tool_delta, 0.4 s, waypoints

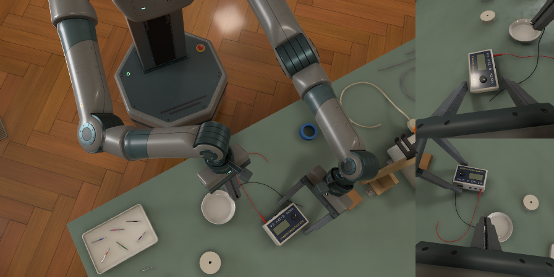R 77 960 149, 25 92 -31, -78 0 -62, 4. L 256 1013 95, -41 84 -37, -59 7 80, 96. Camera 1043, 0 95 31, 100 0 0

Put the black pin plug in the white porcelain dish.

R486552508498497506496 L530511439500500500500
